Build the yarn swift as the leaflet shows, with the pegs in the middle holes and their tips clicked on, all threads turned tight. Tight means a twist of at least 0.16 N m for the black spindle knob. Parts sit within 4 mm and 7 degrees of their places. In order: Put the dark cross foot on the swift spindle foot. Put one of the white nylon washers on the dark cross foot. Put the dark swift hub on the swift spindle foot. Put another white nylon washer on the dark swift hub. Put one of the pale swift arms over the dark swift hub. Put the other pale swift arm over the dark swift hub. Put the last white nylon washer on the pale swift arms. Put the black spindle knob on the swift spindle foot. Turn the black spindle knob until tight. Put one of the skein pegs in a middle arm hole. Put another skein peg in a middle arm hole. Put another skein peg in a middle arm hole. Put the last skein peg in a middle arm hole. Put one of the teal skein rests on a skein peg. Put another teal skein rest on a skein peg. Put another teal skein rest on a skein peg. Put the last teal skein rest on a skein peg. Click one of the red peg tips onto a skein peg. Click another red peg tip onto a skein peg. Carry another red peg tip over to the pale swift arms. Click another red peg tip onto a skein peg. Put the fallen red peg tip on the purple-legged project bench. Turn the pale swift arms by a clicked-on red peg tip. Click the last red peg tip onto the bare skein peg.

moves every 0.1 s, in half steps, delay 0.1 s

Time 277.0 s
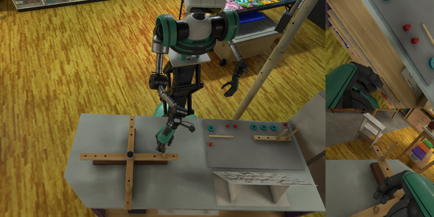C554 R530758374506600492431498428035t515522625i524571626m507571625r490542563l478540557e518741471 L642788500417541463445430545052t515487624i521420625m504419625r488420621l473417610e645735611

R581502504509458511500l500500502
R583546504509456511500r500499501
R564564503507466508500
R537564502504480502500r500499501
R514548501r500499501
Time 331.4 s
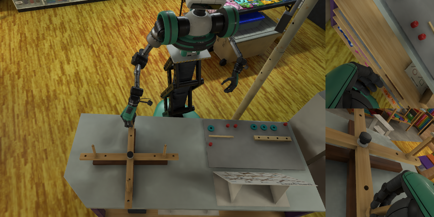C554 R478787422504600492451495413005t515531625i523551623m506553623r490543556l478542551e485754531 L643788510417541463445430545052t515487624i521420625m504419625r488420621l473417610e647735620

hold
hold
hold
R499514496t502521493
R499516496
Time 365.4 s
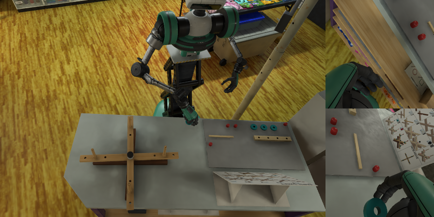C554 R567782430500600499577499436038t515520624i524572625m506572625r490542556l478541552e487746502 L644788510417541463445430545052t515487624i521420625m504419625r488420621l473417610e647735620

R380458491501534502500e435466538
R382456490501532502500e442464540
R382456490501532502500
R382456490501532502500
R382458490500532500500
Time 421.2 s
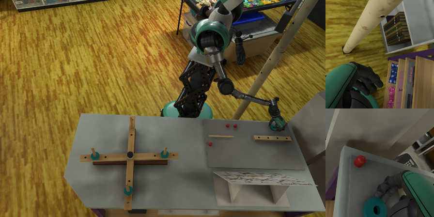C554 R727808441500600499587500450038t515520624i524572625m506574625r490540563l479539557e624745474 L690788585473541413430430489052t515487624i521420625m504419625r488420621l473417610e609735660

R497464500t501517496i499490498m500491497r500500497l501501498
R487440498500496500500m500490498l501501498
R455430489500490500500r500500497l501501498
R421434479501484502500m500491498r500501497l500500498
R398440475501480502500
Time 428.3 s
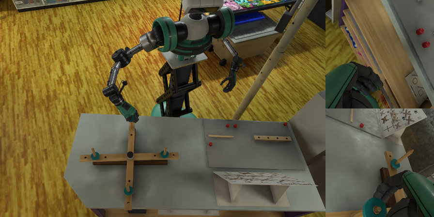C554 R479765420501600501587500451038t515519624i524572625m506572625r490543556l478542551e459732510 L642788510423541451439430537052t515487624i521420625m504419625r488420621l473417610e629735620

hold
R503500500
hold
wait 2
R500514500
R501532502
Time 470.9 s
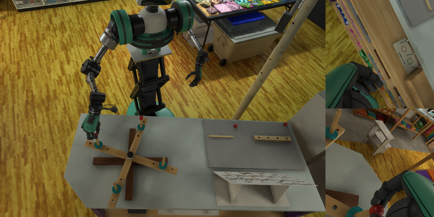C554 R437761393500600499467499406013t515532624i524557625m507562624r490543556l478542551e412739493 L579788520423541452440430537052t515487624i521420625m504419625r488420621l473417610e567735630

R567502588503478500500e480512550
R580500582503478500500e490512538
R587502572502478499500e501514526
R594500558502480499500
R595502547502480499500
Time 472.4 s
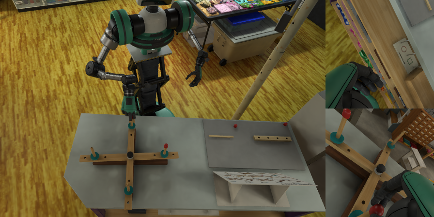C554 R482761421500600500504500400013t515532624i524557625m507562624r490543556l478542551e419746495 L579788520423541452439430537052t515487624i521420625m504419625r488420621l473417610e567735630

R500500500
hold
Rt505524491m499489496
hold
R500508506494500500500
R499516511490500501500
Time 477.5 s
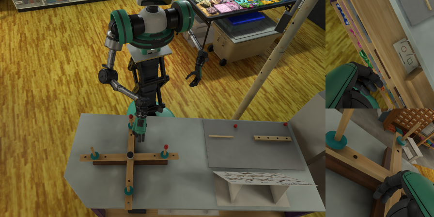C554 R497786401500600500487500401036t515522625i524572626m506572625r490540566l479539559e440749486 L579788520423541452439430537052t515487624i521420625m504419625r488420621l473417610e567735630

R500502500
hold
hold
B502503506
B505508517
B509514531
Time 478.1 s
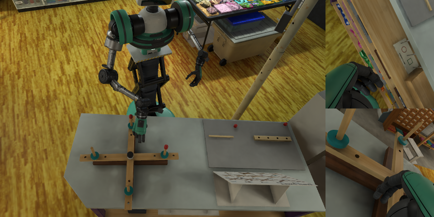C554 R500786401501600499489499401036t515522625i524572626m506572625r490540566l479539559e442750485 L580788521424541450439430536052t515487624i521420625m504419625r488420621l473417610e567735631

B513520543
B516526554
B519531563
B520534571
B522536577
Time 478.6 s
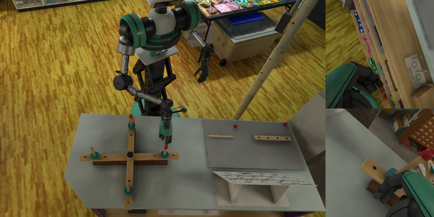C554 R547786401500600500508500400036t515522625i524572626m506572625r490540566l479539559e472750473 L601788535435541436433430523052t515487624i521420625m504419625r488420621l473417610e566735640

B522538580
B523539582
B523539581
B522538578
B520535572
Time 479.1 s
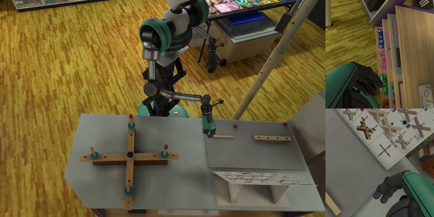C554 R605786416500600500534500406036t515522625i524572626m506572625r490540566l479539559e510750466 L623788559453541422429430505052t515487624i521420625m504419625r488420621l473417610e562735650

B518531565
B517526557
B514522546
B510516534
B506510521
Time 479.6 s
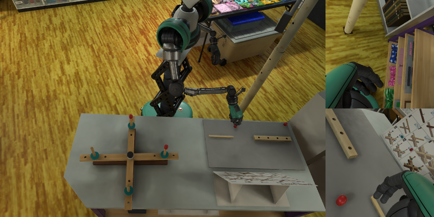C554 R649786440500600500553500415036t515522625i524572626m506572625r490540566l479539559e550750469 L636788584471541413430429490052t515487624i521420625m504419625r488420621l473417610e556735660

hold
hold
hold
hold
hold
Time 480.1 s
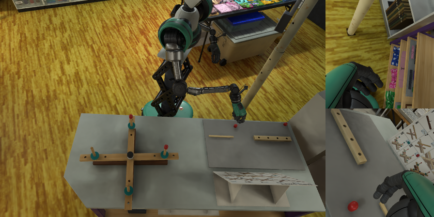C554 R651786441501600500554499416036t515522625i524572626m506572625r490540566l479539559e552750469 L636788585472541413430430489052t515487624i521420625m504419625r488420621l473417610e556735661

hold
hold
hold
hold
R511526498500502500500
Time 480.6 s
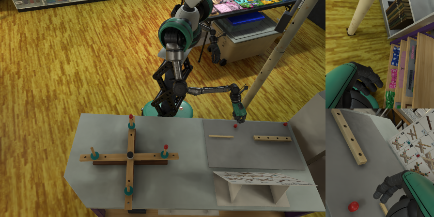C554 R651786442500600500554499416036t515522625i524572626m506572625r490540566l479539559e552750469 L636788585472541413430430489052t515487624i521420625m504419625r488420621l473417610e556735661

R526554496500504500500
R533580498500506500500
R531586496500506500500
R518576500500504500500
R507552499
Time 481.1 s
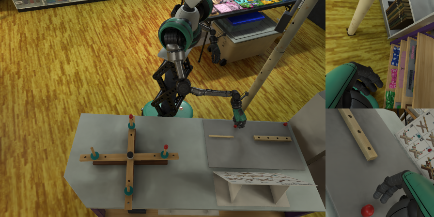C554 R658804441500600500551500414036t515522625i524572626m506572625r490540566l479539559e560751475 L636788585472541413430430489052t515487624i521420625m504419625r488420621l473417610e556735661

R500526500
hold
hold
R500500500
Rt500504500i499497500m500498500
Rt500506500i499494500m500496500
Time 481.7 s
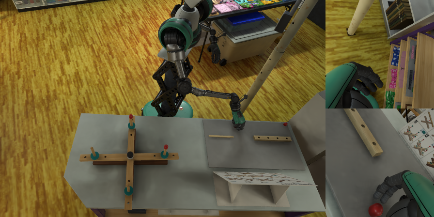C554 R658807441500600500551500414035t515522625i524571626m506572625r490540566l479539559e560751476 L636788585472541413430430489052t515487624i521420625m504419625r488420621l473417610e556735661

R500498500m500496500
Rt500505500i500494500m500496500
R500500500t500505500i500494500m500496500
Rt500505500i500494500m500496500
Rt500504500i500494500m500496500
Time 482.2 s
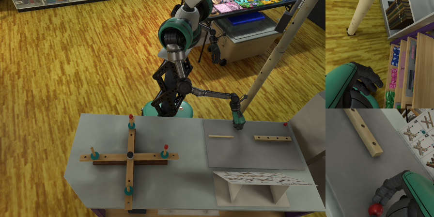C554 R658807441500600500551500414019t515530625i523562626m506566625r490540566l479539559e560751476 L636788585472541413430430489052t515487624i521420625m504419625r488420621l473417610e556735661

Rt499500500i500499500m500496501
Rm500495500
Rt500506498i500496498m500499499
Rt502515496i499492498m500497498r500501498l500500498
Rt502516496r500500497l501500497
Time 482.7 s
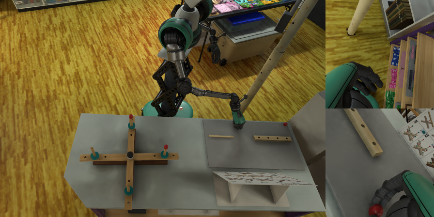C554 R658807441500600500551500414016t515531624i524560625m506564625r490540565l479539559e560751476 L636788585472541413430430489052t515487624i521420625m504419625r488420621l473417610e556735661

Rt502516496i499492498m499494498
Rt502515495i498491497m499493497r500500497l501501497
Rt502515495r500500497
R500496500i498491497m500492497l500500498
R499486498t502515495m500492497r500500497l500500498
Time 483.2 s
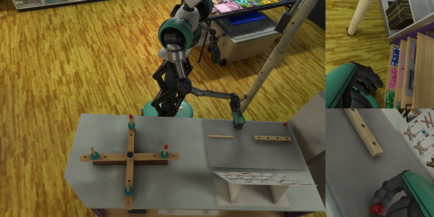C554 R658807441500600500551500414013t515533624i524560626m506564625r490540561l479540555e560751476 L636788585472541413430430489052t515487624i521420625m504419625r488420621l473417610e556735661

R496460495t502516495i498490497l500500498
R491436487500502500500r500501497l500501498
R473424457500504500500t502517494l500501498
R451426426500508500500t502518494i498490496m500491496r500501498e465480454
R435430405500510500500t502520493i498489496m500490496l500501499
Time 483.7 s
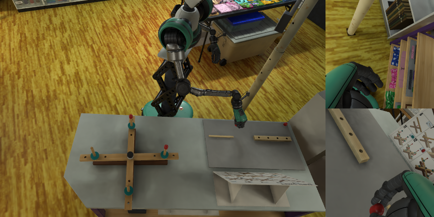C554 R652792433500600500548499412013t515533624i524559626m506564625r490541557l478541552e555749470 L636788586472541413430430489052t515487624i521420625m504419625r488420621l473417610e556735661

R433432402501510502500r500501499l500501499
R434434401501510502500i498489496
R434434401500510500500r499501499
R434436401500510500500
R433436402498510501500
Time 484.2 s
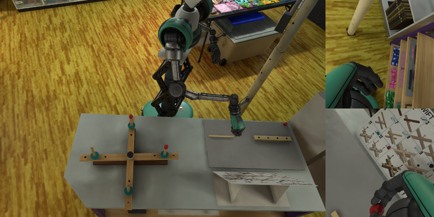C554 R637777410500600500541500409013t515533624i524559626m506563625r490542556l478542551e547744461 L636788585472541413430430489052t515487624i521420625m504419625r488420621l473417610e556735661

R434434401498510501500
R434434401500510500500
R434434401500510500500
R434434404500510500500e487454467
R435438405498510501500
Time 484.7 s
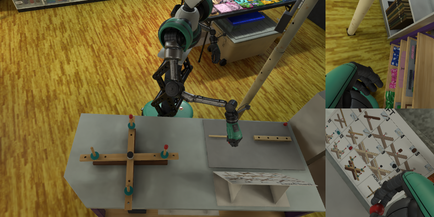C554 R619759382500600500532500405013t515533624i524559626m506563625r490542556l478542551e541732450 L636788585472541413430430489052t515487624i521420625m504419625r488420621l473417610e556735661

R441440411498508501500
R453454432500506500500
R469468455500504500500
R486486478
R496494493
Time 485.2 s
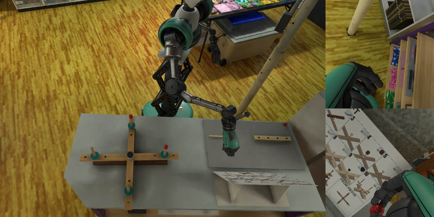C554 R609749367500600500528500404013t515533624i524559626m506563625r490542556l478542551e542725446 L636788585472541413430430489052t515487624i521420625m504419625r488420621l473417610e556735661

hold
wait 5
R501500502
Rt503520493i497488496r500501500
hold
hold
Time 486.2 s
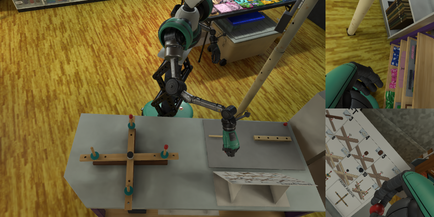C554 R609749367500600500528500404013t515533624i524558626m506563625r490542556l478542551e542724446 L636788585472541413430430489052t515487624i521420625m504419625r488420621l473417610e556735661

B499499497
B498496489
B495491476
B492486463
B489482450
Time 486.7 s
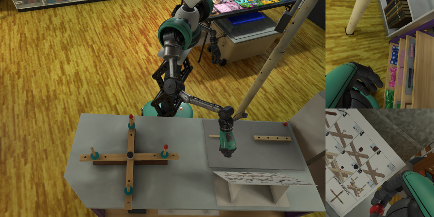C554 R602749365499600500525500403013t515533624i524558626m506563625r490543556l478542551e537724445 L636789582470541414430429491052t515487624i521420625m504419625r488420621l473417610e558735660

B486479440
B484476432
B482474426
R498498501 B482472421
B481472418
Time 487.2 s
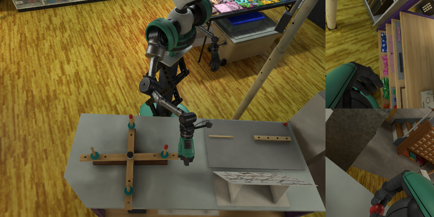C554 R540749353500600500500500400013t515533624i524558626m506563625r490543556l478542551e491724448 L625788556450541424430430509052t515487624i521420625m504419625r488420621l473417610e569735649

B481472419
B481473422
B483474427
B485477433
B487480442
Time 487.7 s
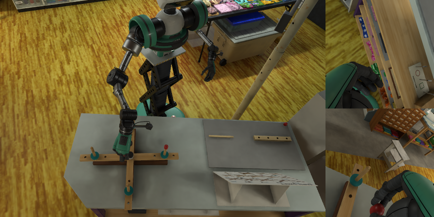C554 R474749357500600500475500403013t515533624i524558626m506563625r490543556l478542551e456724459 L607788532432541439434430526052t515487624i521420625m504419625r488420621l473417610e577735638

B489483453
B492487466
B496492479
B499497491
hold
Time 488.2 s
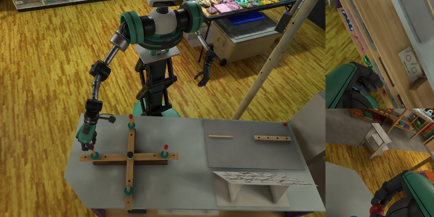C554 R434749368500600500461500408013t515533624i524558626m506563625r490543556l478542551e433724472 L594788521424541450439430536052t515487624i521420625m504419625r488420621l473417610e580735630

hold
hold
hold
hold
hold
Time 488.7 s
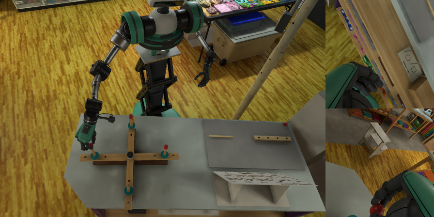C554 R435749368500600500461500408013t515533624i524558626m506563625r490543556l478542551e433724472 L595788520424541450439430536052t515487624i521420625m504419625r488420621l473417610e580735630

hold
Ri498488495
hold
hold
R497500508
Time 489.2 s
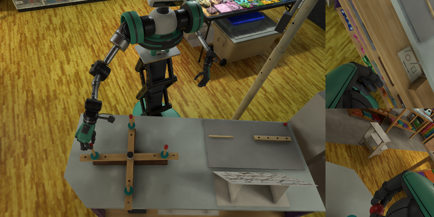C554 R435749368500600500461500408012t515533624i524558625m506563625r490543556l478542551e433724472 L595788520424541450439430536052t515487624i521420625m504419625r488420621l473417610e580735630

R490498519499500498500
R489498521
R493498514499498498500
hold
hold
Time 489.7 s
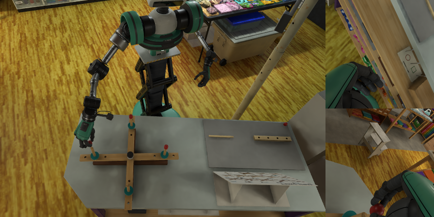C554 R434749371500600499461499408012t515533624i524558625m506563625r490543556l478542551e430725475 L594788520424541450439430536052t515487624i521420625m504419625r488420621l473417610e580735630

R502504499
R499520498497502500500
R497536500
R498542501497500500500
R500540500497500500500
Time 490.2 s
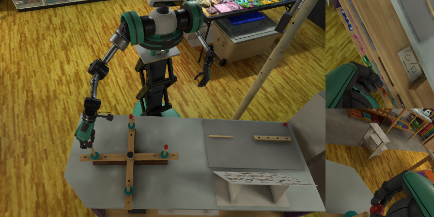C554 R433753371501600498461498408012t515533624i524558625m506563625r490543556l478542551e430728477 L595788520424541450439430536052t515487624i521420625m504419625r488420621l473417610e580735630

R500526500
hold
hold
hold
Rt503520493i497488495m500490495
hold
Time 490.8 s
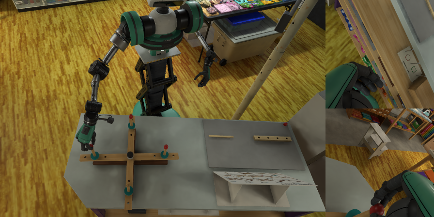C554 R433758371501600497461497408012t515533624i524558625m506563625r490543556l478542551e430729478 L595788520424541450439430536052t515487624i521420625m504419625r488420621l473417610e580735630

hold
R500498500
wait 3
R500502500
R500504497
R502506499
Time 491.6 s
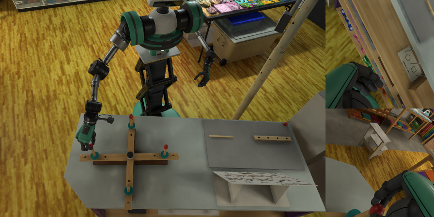C554 R433758371501600497461497408012t515533624i524557625m506563624r490543556l478542551e430729478 L595788520424541450439430536052t515487624i521420625m504419625r488420621l473417610e580735630

R500508500
R494512500500500497500
R487516501501500492500
R484520500501500489500
R484522500499500487500
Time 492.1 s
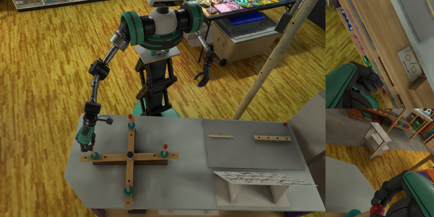C554 R432761371504600497461499408012t515533624i524557625m506563624r490543556l478542551e430730478 L595788520424541450439430536052t515487624i521420625m504419625r488420621l473417610e580735630

R489518499
R494512500500500494500
hold
R500506500
hold
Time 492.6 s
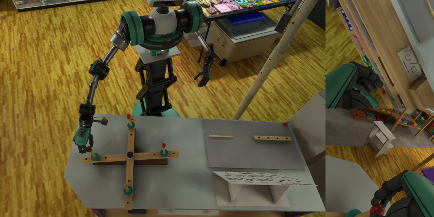C554 R430764371510599497461501408012t515533624i524557625m506563624r490543556l478542551e430730479 L595788520424541450439430536052t515487624i521420625m504419625r488420621l473417610e580735630

hold
R502506499t504522492i497487495
R500512497502500499500i497487494
R499516496503500497500t504523491
R499516496t503523491
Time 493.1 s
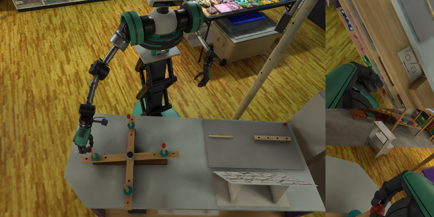C554 R430765370511599497461502408010t517534624i523555624m506563624r490543556l478542551e431730478 L595788521424541450439430536052t515487624i521420625m504419625r488420621l473417610e580735630

R500510494502500499500t500516493i500496499m500494498
R499506496
Ri499493498m500499501
Rt501513494m500498500
Rt499493504i501501502m500505505r500497510l501497509
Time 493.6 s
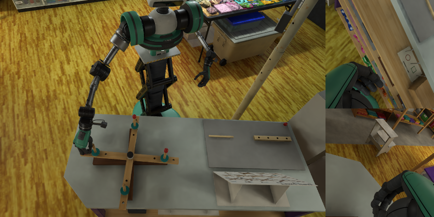C554 R430767369512599499461503408000t516546621i523553624m506554621r490543556l478542551e432730477 L594788520424541450439430536052t515487624i521420625m504419625r488420621l473417610e580735630

Rt499495504i501499501m500502504
Rt499497503i501498501
Rt500502501i500496500m500496501
Rm500495500
Ri500498500m500495500
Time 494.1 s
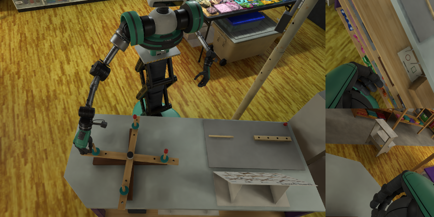C554 R430767369512599499461503408000t515541624i524552626m506555625r490540566l479539560e432730477 L595788520424541450439430536052t515487624i521420625m504419625r488420621l473417610e580735630

Rt501510497i499495498m500496498r500500499l500501499
Rt501513495i498493497m500496497r500500497l501500497
Rt501505499i499498499m500500499
Ri499498499r500500497l501500497
Rt501503499i500499500m500499499
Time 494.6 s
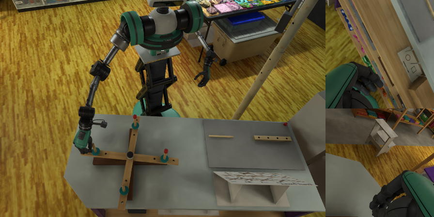C554 R430767369511599499461503408000t515544624i524551625m506552625r490540564l479539557e432730477 L595788520424541450439430536052t515487624i521420625m504419625r488420621l473417610e580735630

Rt500494501i501510502m500496497
Rt499474503i499529504m499487479r500500501
Rt498461502i494546500m499488462r500500502l500500501
Rt501456499i494539498m500495457r500501503l500500503
Rt500467496i495525495m501501473r500500502
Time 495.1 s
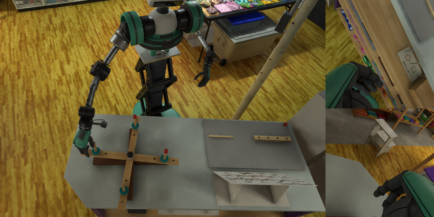C554 R430767369511599499461503408042t514510627i520593628m505540588r490540564l479539557e432730477 L595788520424541450439430536052t515487624i521420625m504419625r488420621l473417610e580735630

Rt502478496i495513496m501502489r500500502
Rt500489497m501501496l500500501
Rm500502497l500500501
hold
hold
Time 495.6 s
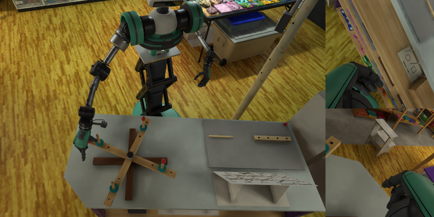C554 R430767369511599499461503408072t515488623i515606624m506543575r490540566l479539559e432730477 L595788520424541450439430536052t515487624i521420625m504419625r488420621l473417610e580735630

Rm500500499
hold
hold
hold
R476506518503510503500t500505501i499495501
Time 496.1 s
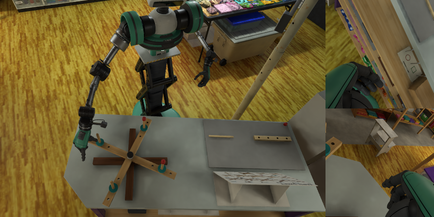C554 R430767369511599499461503408072t515487623i515606624m506543574r490540566l479539560e432730477 L595788520424541450439430536052t515487624i521420625m504419625r488420621l473417610e580735630

R448514538502520506500t500511502i499490502
R421522559505532509500t500513501i500489501
R407528573508538509500t500514500i500487500
R400530580509542511500t500511500i500489500
R401530582511542512500t500512500i500488500
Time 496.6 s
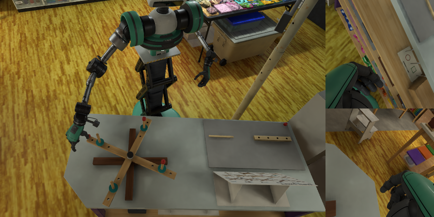C554 R410773384505600501437504422046t515505624i515589625m506543574r490540566l479539560e423732488 L594788520424541450439430536052t515487624i521420625m504419625r488420621l473417610e580735630

R405530583511542512500t500514500i500487500
R407530585512542511500t500513500i500488500
R409532588514542509500t500501500i500498500
R409532591514544509500t501508499i501491499m500500499r500501499l500500499
R412532594512544508500t500501500i500496500m500500501r500501500l501500500
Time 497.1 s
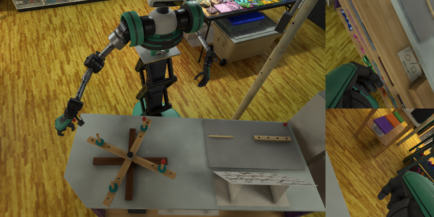C554 R386780405498599510413503451028t515517624i515576625m506543574r490540566l479539559e418734498 L595788520424541450439430536052t515487624i521420625m504419625r488420621l473417610e580735630

R414532597512544508500t500503500i500496500l501500500
R419532598514544507500t500503500i500496500m500500501e490500525
R421532598517544507500t501514497i502486497m500500497r500500498l500500498e490496519
R423530597515542505500t500503500i500497500m500501500r500499500l499500500e491494514
R430530590514540504500t499498501i499505501
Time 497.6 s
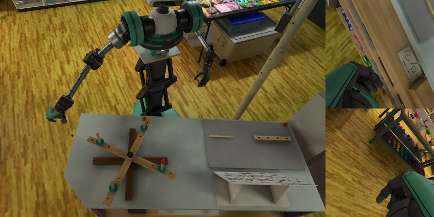C554 R364788430499598522401502488010t516528623i516563624m506543573r490540565l479539558e416734504 L595788520424541450439430536052t515487624i521420625m504419625r488420621l473417610e580735630

R449524572511530504500l500500501
R466514549508520503500r500500501
R484506524504510502500t500498500i500501500
R497502508
hold
